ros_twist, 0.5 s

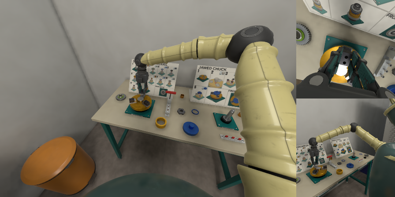R 771 67 121, 1 0 -100, -22 -98 0, 26. Base. Camera 136 3 566, 77 3 -64, 3 -100 0

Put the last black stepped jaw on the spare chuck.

twist: {linear: {x: 0.001, y: -0.001, z: -0.008}, angular: {x: 0.00, y: 0.00, z: 0.00}}
gripper: {position: 0.000}
cmd_vel: {linear: {x: 0.000, y: 0.000}, angular: {z: 0.000}}
